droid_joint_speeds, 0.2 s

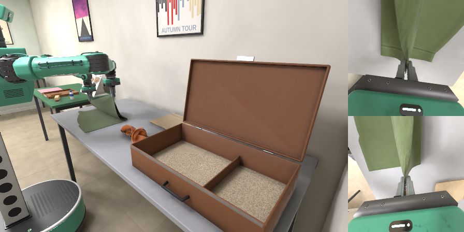R joints 95 44 -99 102 -88 84 -32, 583 -211 1018, 0 0 -100, 100 1 0, 4. L joints 89 43 -109 100 -94 71 -33, 581 227 904, 0 0 -100, -100 0 0, 8. Torso joints 688. Base. Camera -50 -1463 1345, 66 66 -35, 70 -71 -1

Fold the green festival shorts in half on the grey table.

[-0.01, -0.02, 0.00, -0.04, 0.00, 0.00, -0.02, 1.00, -0.01, -0.02, 0.00, -0.04, 0.01, 0.00, -0.02, 0.96, 0.000, -0.141, 0.000, 0.00]
